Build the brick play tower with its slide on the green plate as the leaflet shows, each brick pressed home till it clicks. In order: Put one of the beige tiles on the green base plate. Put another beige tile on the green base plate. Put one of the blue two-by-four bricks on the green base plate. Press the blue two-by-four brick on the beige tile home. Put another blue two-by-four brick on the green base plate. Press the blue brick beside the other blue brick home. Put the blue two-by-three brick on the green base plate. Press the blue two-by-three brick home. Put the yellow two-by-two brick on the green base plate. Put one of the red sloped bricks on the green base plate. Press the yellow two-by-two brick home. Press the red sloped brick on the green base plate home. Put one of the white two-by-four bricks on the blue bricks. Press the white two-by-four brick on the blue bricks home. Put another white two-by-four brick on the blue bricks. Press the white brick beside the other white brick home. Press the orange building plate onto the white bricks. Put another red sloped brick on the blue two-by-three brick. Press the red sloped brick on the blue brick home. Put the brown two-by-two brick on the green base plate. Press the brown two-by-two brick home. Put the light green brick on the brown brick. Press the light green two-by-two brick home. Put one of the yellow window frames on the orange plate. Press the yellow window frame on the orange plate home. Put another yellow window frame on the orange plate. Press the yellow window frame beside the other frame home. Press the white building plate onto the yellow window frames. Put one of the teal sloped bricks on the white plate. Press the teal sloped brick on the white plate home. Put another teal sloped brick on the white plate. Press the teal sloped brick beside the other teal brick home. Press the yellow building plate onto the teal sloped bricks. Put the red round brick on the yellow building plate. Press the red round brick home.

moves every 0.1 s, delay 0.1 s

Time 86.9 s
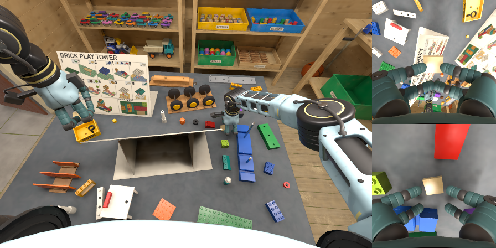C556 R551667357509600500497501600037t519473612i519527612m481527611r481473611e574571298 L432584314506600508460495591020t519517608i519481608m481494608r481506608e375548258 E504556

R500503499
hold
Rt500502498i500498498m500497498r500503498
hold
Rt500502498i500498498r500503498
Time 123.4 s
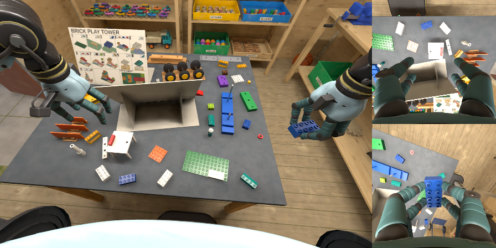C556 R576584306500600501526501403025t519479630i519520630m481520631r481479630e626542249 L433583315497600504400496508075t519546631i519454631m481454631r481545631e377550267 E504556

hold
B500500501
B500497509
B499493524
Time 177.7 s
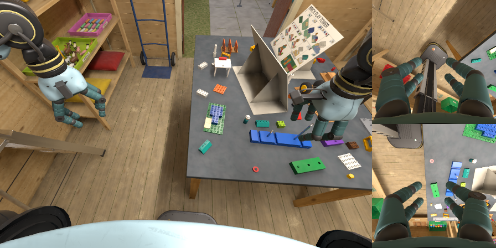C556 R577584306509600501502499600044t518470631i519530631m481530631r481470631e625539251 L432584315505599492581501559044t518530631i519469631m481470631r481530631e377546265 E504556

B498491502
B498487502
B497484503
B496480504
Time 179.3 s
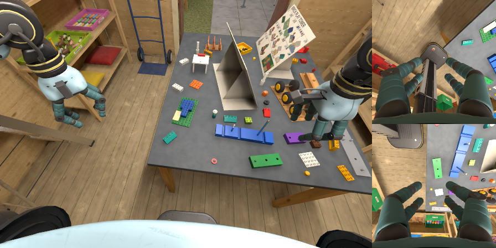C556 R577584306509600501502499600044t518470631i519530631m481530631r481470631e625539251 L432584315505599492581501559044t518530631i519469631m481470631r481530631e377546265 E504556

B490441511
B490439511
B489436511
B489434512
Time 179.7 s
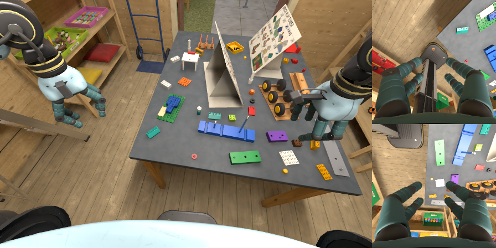C556 R577584306509600501502499600044t518470631i519530631m481530631r481470631e625539251 L432584315505599492581501559044t518530631i519469631m481470631r481530631e378546265 E504556

B489433512
B489432513
B489431513
B488430513
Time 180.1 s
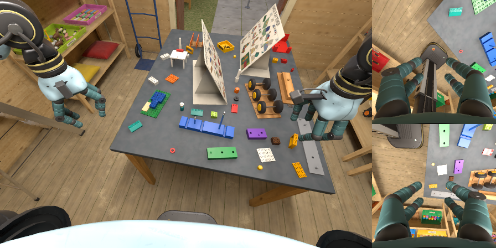C556 R577584306508600501502499600044t518470631i519530631m481530631r481470631e625539251 L432584315505600492581501559044t518530631i519469631m481470631r481530631e377546265 E504556

B488428513
B488427513
B488427513
B488427513
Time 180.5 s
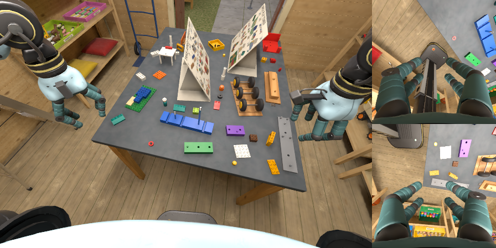C556 R577584306508600501502499600044t518470631i519530631m481530631r481470631e625539251 L432584315505600492581501559044t518530631i519469631m481470631r481530631e377546266 E504556

B488427513
B488427513
B488427513
B489427514
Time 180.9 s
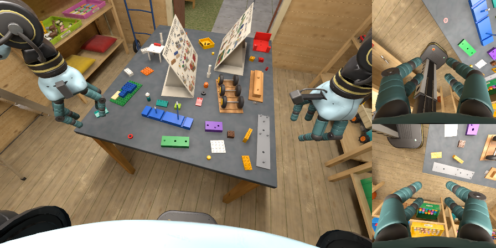C556 R577584306508600501502499600044t518470631i519530631m481530631r481470631e625539251 L432584315505599492581501559044t518530631i519469631m481470631r481530631e377546265 E504556

B489428513
B488429513
B488430513
B489431513
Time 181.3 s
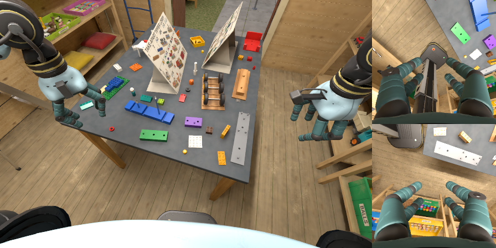C556 R577584306508600501502499600044t518470631i519530631m481530631r481470631e625539251 L432584315505600491581501559044t518530631i519469631m481470631r481530631e377546265 E504556

B489432512
B489434512
B489436512
B490438511
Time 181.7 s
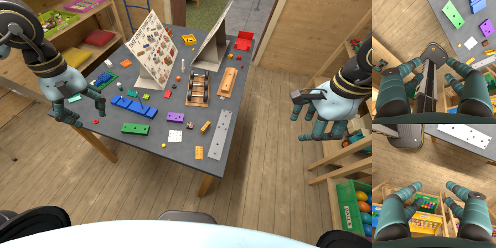C556 R577584306508600501502499600044t518470631i519530631m481530631r481470631e624539251 L432584315505600492581501559044t518530631i519469631m481470631r481530631e377546266 E504556

B490439511
B490442511
B491444510
B491447509
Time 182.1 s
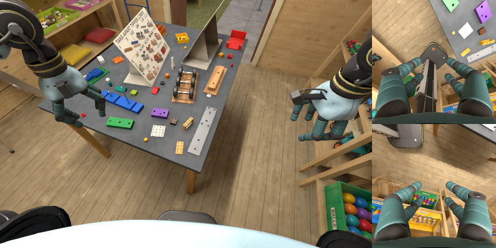C556 R577584306508600501502499600044t518470631i519530631m481530631r481470631e624539251 L432584315505600492581501559044t518530631i519469631m481470631r481530631e377546266 E504556

B492449509
B492452509
B492455508
B493458508
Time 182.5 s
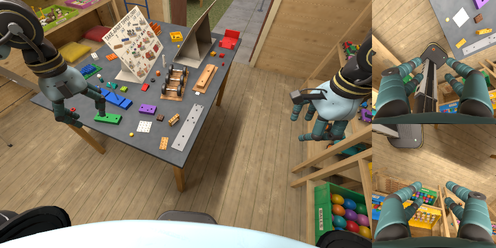C556 R577584306508600501502499600044t518470631i519530631m481530631r481470631e624539251 L432584315505600492581501559044t518530631i519469631m481470631r481530631e377546265 E504556

B494461507
B494464507
B494468506
B495471505
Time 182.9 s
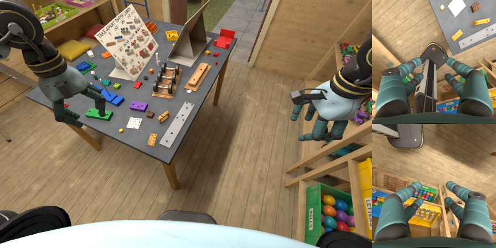C556 R576584306508600501502499600044t518470631i519530631m481530631r481470631e624539251 L432584315505600492581501559044t518530631i519469631m481470631r481530631e377546265 E504556

B496475504
B496478504
B497482504
B497485503
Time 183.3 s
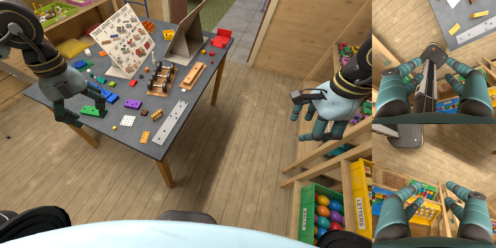C556 R577584306508600501502499600044t518470631i519530631m481530631r481470631e624539251 L432584315505600492581501559044t518530631i519469631m481470631r481530631e377546266 E504556

B498489502
B499493501
hold
hold
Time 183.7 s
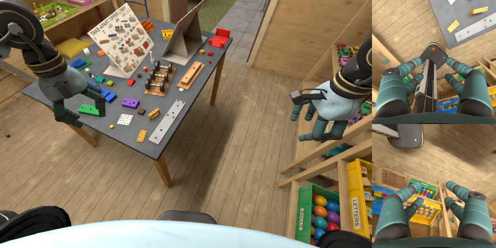C556 R576584306508600501502499600044t518470631i519530631m481530631r481470631e624539251 L432584315505600492581501559044t518530631i519469631m481470631r481530631e376546266 E504556

hold
hold
hold
hold
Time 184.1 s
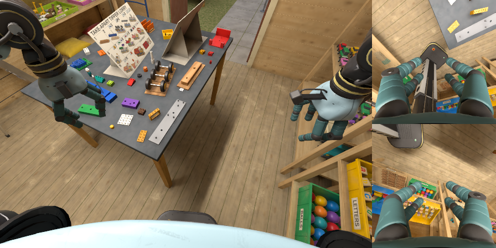C556 R577584306509600501502499600044t518470631i519530631m481530631r481470631e625539251 L432584315505599492581501559044t518530631i519469631m481470631r481530631e377546265 E504556

hold
hold
hold
hold
B503498502
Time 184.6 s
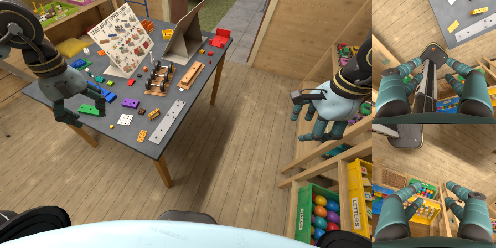C556 R577584306508600501502499600044t518470631i519530631m481530631r481470631e625539251 L432584315505599492581501559044t518530631i519469631m481470631r481530631e377546265 E504556

B506495504
B510491506
B515488509
B519485512
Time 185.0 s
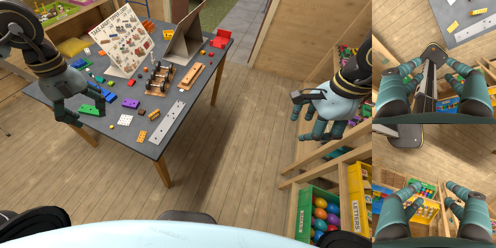C556 R577584307509600501502498600044t518470631i519530631m481530631r481470631e626539254 L432584315506599492581501559044t518530631i519469631m481470631r481530631e378546267 E504556

B522482514
B526478516
B530476518
B533473520
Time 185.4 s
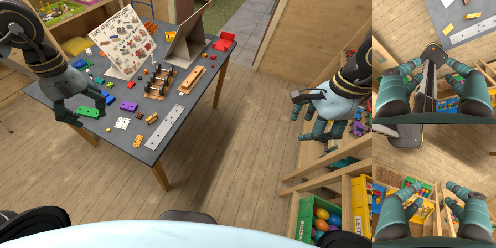C556 R577584307509600501502499600044t518470631i519530631m481530631r481470631e626539254 L432584315505599492581501559044t518530631i519469631m481470631r481530631e379546267 E504556

B536471522
B540468524
B543466526
B546464528
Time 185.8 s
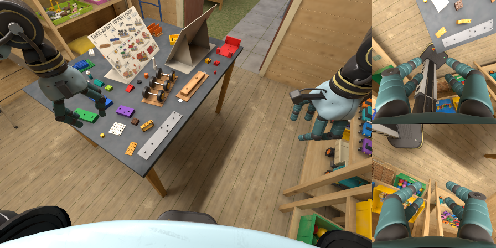C556 R577584307509600501502499600044t518470631i519530631m481530631r481470631e627539255 L432584315505600492581501559044t518530631i519469631m481470631r481530631e379546267 E504556

B548462529
B550460531
B552458532
B555457533
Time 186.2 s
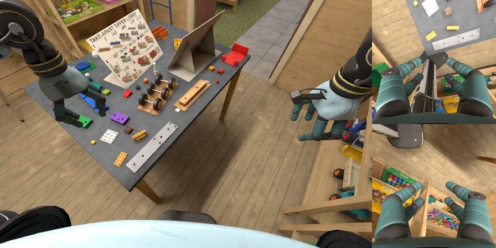C556 R577584307508600501502499600044t518470631i519530631m481530631r481470631e627539256 L432584315505600492581501559044t518530631i519469631m481470631r481530631e379546267 E504556

B556456534
B557456535
B558455535
B559454535
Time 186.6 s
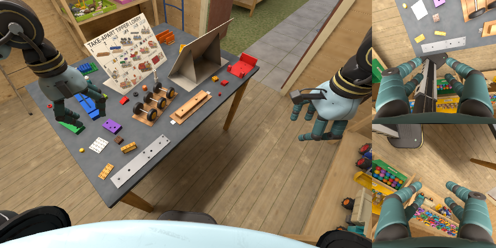C556 R577584306508600501502499600044t518470631i519530631m481530631r481470631e627539256 L432584315505600492581501559044t518530631i519469631m481470631r481530631e379546267 E504556

B560453536
B560453536
B559454536
B559454536
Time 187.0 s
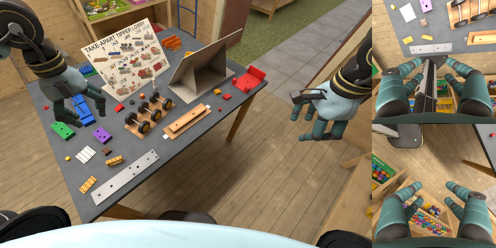C556 R577584306508600501502499600044t518470631i519530631m481530631r481470631e627539256 L432584315505600492581501559044t518530631i519469631m481470631r481530631e379546267 E504556

B558455535
B557455535
B555456534
B554457533
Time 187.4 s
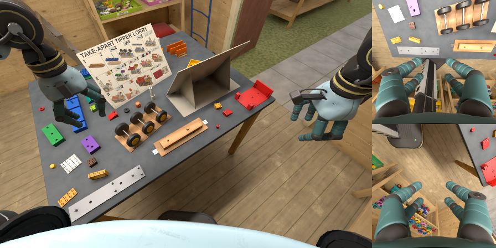C556 R577584306508600501502499600044t518470631i519530631m481530631r481470631e627539255 L432584315505600492581501559044t518530631i519469631m481470631r481530631e379546267 E504556

B552459531
B550461530
B548463529
B545464528
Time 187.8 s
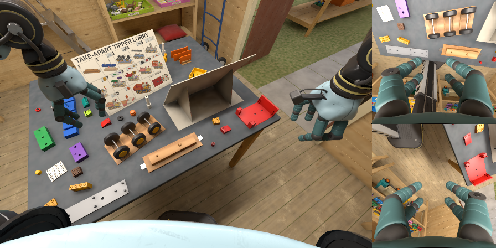C556 R576584306508600501502499600044t518470631i519530631m481530631r481470631e626539255 L432584315505600492581501559044t518530631i519469631m481470631r481530631e378546266 E504556

B542466526
B539469524
B536471522
B533473520
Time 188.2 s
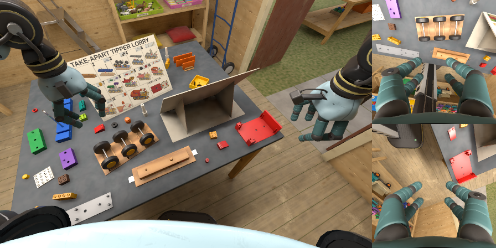C556 R576584306508600501502499600044t518470631i519530631m481530631r481470631e626539253 L432584314505600492581501559044t518530631i519469631m481470631r481530631e378546266 E504556

B529476518
B525480516
B522483513
B518486511
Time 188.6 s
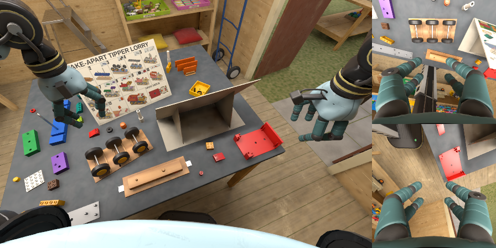C556 R576584306508600501502499600044t518470631i519530631m481530631r481470631e625539252 L432584314505600491581501559044t518530631i519469631m481470631r481530631e377545265 E504556

B514489508
B509492506
B506495503
hold
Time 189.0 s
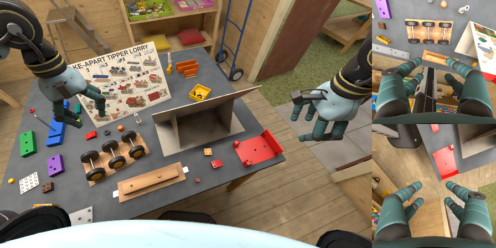C556 R576584306508600501502499600044t518470631i519530631m481530631r481470631e625539251 L432584314505599491581501559044t518530631i519469631m481470631r481530631e377545265 E504556

hold
hold
hold
hold
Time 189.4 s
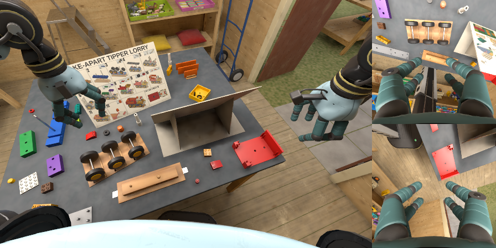C556 R577584306508600501502499600044t518470631i519530631m481530631r481470631e625539251 L432584315505600492581501559044t518530631i519469631m481470631r481530631e377546265 E504556

hold
hold
hold
L512500493500502500500
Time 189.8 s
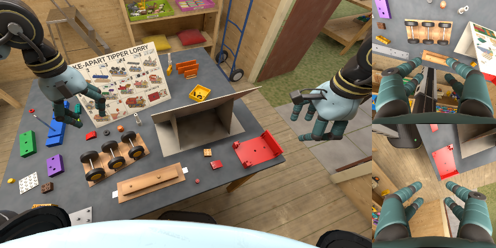C556 R577584306508600501502499600044t518470631i519530631m481530631r481470631e625539251 L432584315505599491581501559044t518530631i519469631m481470631r481530631e377546265 E504556

L526501488500504500500
L542503483500512500500
L553505480500519500500
L561509478500526500500
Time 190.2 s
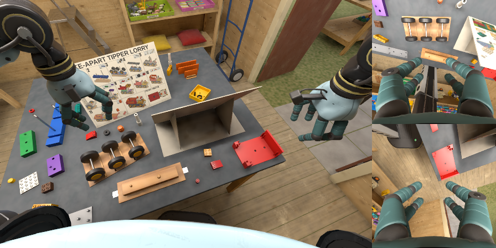C556 R577584306509600501502499600044t518470631i519530631m481530631r481470631e625539251 L441585311504600491585501552044t518530631i519469631m481470631r481530631e380545272 E504556

L566513477500530499500e532494547
L568519479500532499500
L568525481500532499500
L566532485500532499500
